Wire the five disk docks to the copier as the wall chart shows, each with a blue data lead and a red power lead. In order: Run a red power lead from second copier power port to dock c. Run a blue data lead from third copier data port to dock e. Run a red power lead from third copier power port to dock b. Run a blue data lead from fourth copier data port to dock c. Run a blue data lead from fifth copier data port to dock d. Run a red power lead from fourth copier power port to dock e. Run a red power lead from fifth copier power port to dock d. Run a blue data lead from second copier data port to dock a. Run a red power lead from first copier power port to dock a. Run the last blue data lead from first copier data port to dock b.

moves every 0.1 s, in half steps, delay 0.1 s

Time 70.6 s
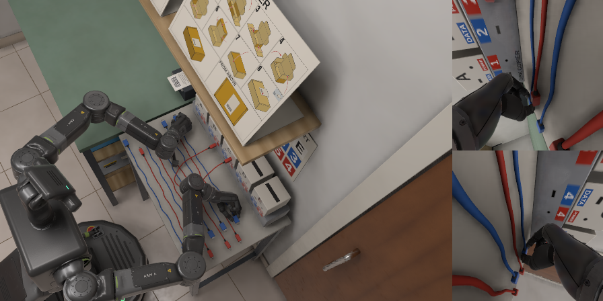C565 R543880357541556428587500550003t515535624i515562626m506544568r490540560l479540555e502839301 L484880459465556575410500457004t515467624i516440626m507457568r490460560l479460554e409839447

R489440498500470500500t501508498i502490497m500500497r500501497l500501498 L499434483500530500500t501492498i500508497m500500497r500499498l500499498e470460523
R489432495500462500500t501507498i501491498m500500497r500501498 L498422477500540500500t501494499i500507498m500499498e460456528
R487432494500462500500i501492498r500502499l500501499 L499418473500540500500t501493498r499498500l500499500e461460527
R487432494500462500500t501509497i501491497 L506420463500540500500t501492498i501508498r499498500e467462521
R486438493500460500500t501508498 L510428452500540500500t501493498i501507498
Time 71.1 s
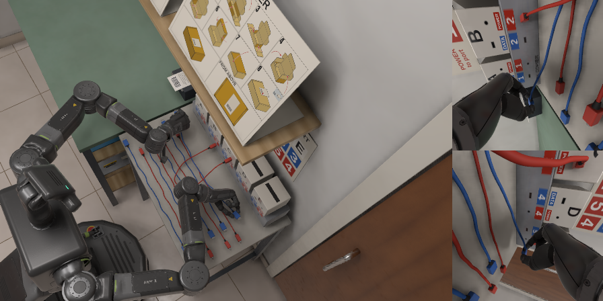C565 R542865357559556441571500571005t515534625i515562626m506544565r490542557l478541552e506830289 L485863454486556582401500483005t515468624i515439626m507456564r490459558l479459552e401829453

R486446488502460501500i501492498 L510448445500540500500
R486456486502460501500 L509466443500540500500m500500501
R486468486500460500500t501509498i501491498 L512482438500542500500
R487474487500460500500t501508498i501491498 L516488429500542500500
R488480485500460500500t501510497i502490497 L520492420498540499500
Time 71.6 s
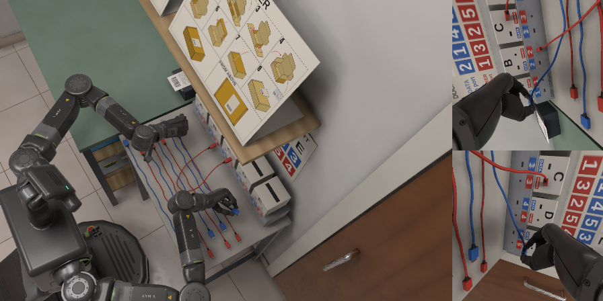C565 R539854356575556465543500590004t515534625i515562626m506544564r490542557l478541552e506825272 L489853440515555582402500518005t515468624i515439626m507456565r490458558l479459552e398826455

R488482482500460500500t501509497e487486426 L521492411498540499500e515494496
R486484481500460500500t501508498i501491498e484486427 L523494407500542500500e519492493
R485484483500460500500t501510497i501490497e479488426 L523492407500542500500e523492491
R487486484501462503500t501508498i501492498 L522494409499540502500
R488490485501460503500t501509497i502491497 L521492411497540501500t501491498i501509497
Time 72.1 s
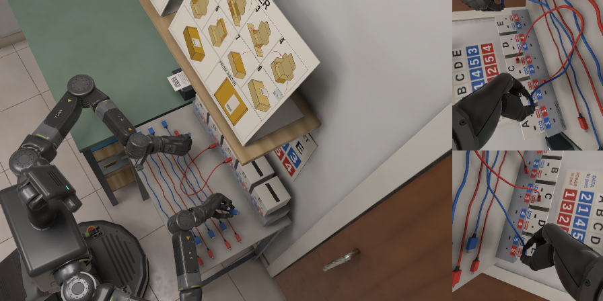C565 R536851353583556491510500599004t515534625i515562626m506544564r490542557l478541552e502823254 L496852418542556572414500550006t515468624i515439626m507456565r490458558l479459552e402824453

R493492486500460500500t501510497i502489497 L519494424498542499500t501493498i501507498
R493492488500460500500t501512496i501488496m500500499r499501499l500501499 L517500442498540499500t501492498i501508498
R496492492500460500500t501513496i501486496 L529522459500536500500t501490497i501509497m499500499
R504494498500460500500t502514496i502485495m500501499 L547548473500532500500t501489497i502511496r500499499l500499499
R524502511500460500500t502516495i503484494r500500499 L555572496500530500500t501488497i502512496m500499498r500499498e510528492
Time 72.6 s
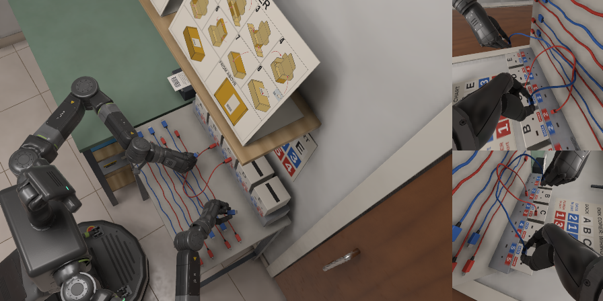C565 R535849351581556519477501597004t515534624i515562626m506544564r490543557l478542552e496821241 L503854402563556554435500576005t515468624i515440626m506456565r490458558l479459552e406827451

R544508527502460501500 L559578520498528499500t501486496i502513496e503524495
R558512539502466501500t502515495 L559570537498522499500t502485495i502514495e506516494
R560510540500474500500 L560556540498514499500i502515495e518508491
R552508534501486498500t501511497i501489497m500500499 L553536535501508498500
R538504525501494498500t501507498i501493498 L540520527
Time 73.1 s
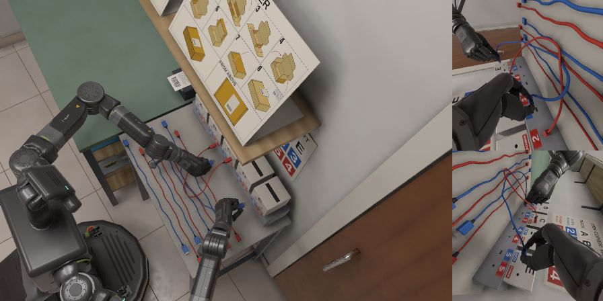C565 R547852359572557540451500587004t515534624i516562626m506545563r490543556l478542551e499819248 L519871407571556542449500586005t515467624i515440626m507455563r490457556l478458551e409830449

R519500515t501508498m500499501r500500501 L522504514
Ri501492498l501499501 L507500504t502490498i502511497
Rm500499502 Lt501494499i501507498
R497498501 Lm500501501r500500501
Ll500501501
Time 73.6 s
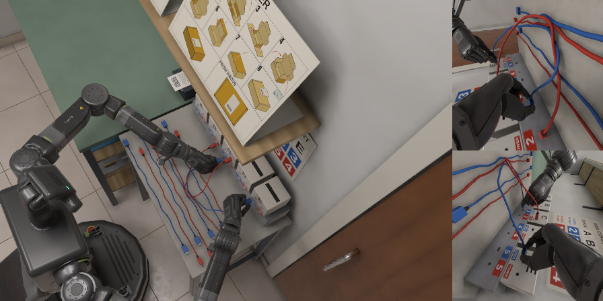C565 R551852362572556542450500587004t515534625i515563626m506544564r490543557l478541552e500820250 L523872409572556542450500587006t515468625i516440626m507455563r490457556l478458551e411830448

R502498501499500502500 L499500502498500499500t501492498
R503498502499500504500 L502500504496500499500
R504500505498500506500e504496512 L506500506
R506500506e506496516 L506500506
R506498506498500503500 L507500504498500499500
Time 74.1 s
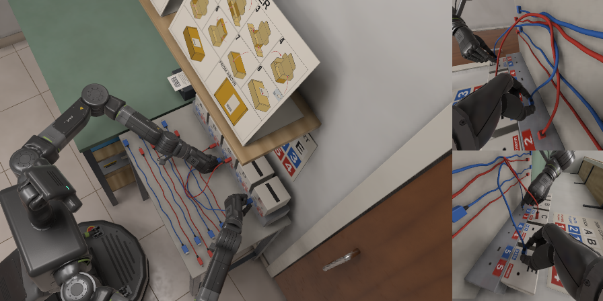C565 R552853362570558541450499587004t515534625i515563626m506544564r490543557l478541552e501819252 L524873410572556541450501587006t515469625i515440626m507456564r490457557l478459552e411829448

R507500504 L506500506
R507496504 L506496506
R507496504 L506496506
R505496503 L504498505
Rt500508498i501490498r500500501 Lt501490497i501508498m500500501
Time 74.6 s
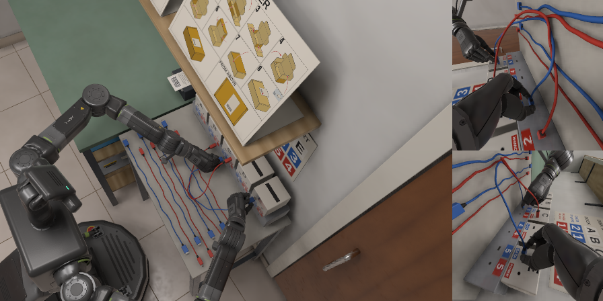C565 R554853363569560541450499587004t516534625i515563626m506544564r490543557l478541552e502820254 L526873411572556540450502587006t515468625i516440626m507456564r490457557l478459552e412829447

R503500502t500510497i502489497 L502500504t500489496i501509497m499500500
Rt500511496i502487496m500501499r500500499l500501499 Lt501488496i502511496r500500499l501499499
Rt500513496i502486496 Lt500487496i502513496m500499499
Rt500514495i502485495 Lt500486496i502514496
Rt500516495i502484495m500500499 Lt500485495i502514495m500500499
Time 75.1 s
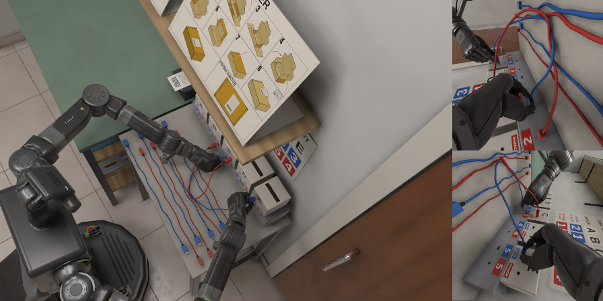C565 R554853363569560541450499586004t516534624i516562626m506545564r490543557l478542551e502820254 L526873411572556540450502587005t516468624i516440626m506455564r490457557l478458551e412829447

Rt500518494i503481493 Lt501482494i503517493
R506500502t502526490i505473489 L504500508t503475490i505525489
R509502504t502527489i505472488 L508500510t503473490i505526489
R514502504r500501499 L509500511t502473489
R516502506 L511502512
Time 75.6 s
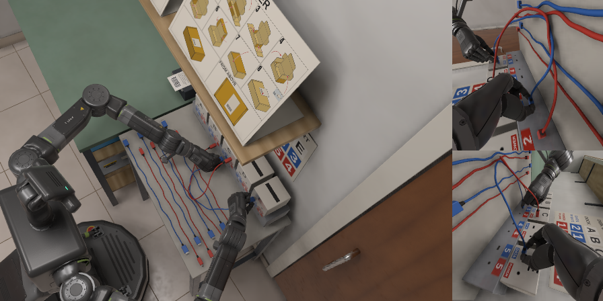C565 R554853364569560541450499586003t516535624i516562626m506545563r490543556l478542551e502820255 L527873411572557540450502587004t516467624i516440625m506455563r490457556l478458551e413828447

R519502508 L513502516
R521502509 L514502519
R519502508 L515502517
R519502508 L513502516
L513502516
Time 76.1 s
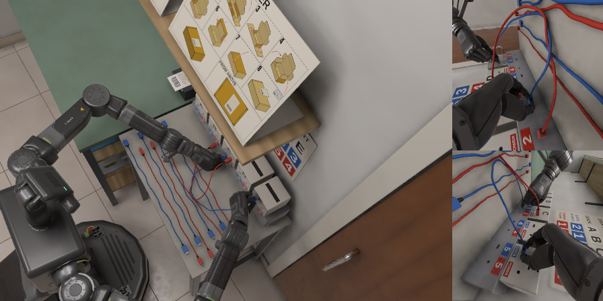C565 R556853364569560541449499586003t516535624i517562626m506545563r490543556l478542551e502821257 L528873412572557539451502587004t516466624i516440626m506455563r490457556l478458551e414827446

R517504507
R509504504 L508502510
R502502501 L502500504
R496500499 L497500498
R489498498 L493498493
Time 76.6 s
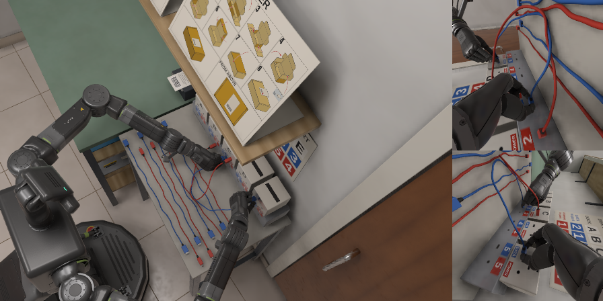C565 R556853364569560541450499586003t516535624i517562626m506545563r490543556l478542551e502821256 L528873412572557540450502587004t516466624i515440626m506455563r490457556l478458551e413828447

R489498498 L493498493
hold
Rt504527488
hold
hold
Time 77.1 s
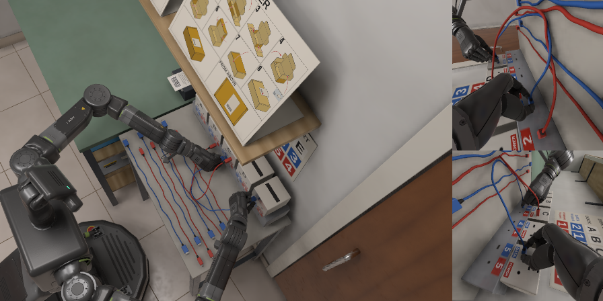C565 R555853364569559541450499587003t515535624i517562626m506545563r490543556l478542551e502820255 L527873412572556540450502586004t515466624i515440626m506455563r490457556l478458551e413829447

Rt502514495i502485495 L493496496t501487496i503514495
Rt500499500i500499500 Lt501500500i500501500
R491498496i500501500 L492496494t500501500i500499500
R487496494t500499500i500502500 L488498492t500501500i499498500
R474496488502500497500t500499500i500502500e494490484 L476496486502500501500t500501499
R463494480502500494500t501498500i500502500 L462494477502498501500t500502500i499497500
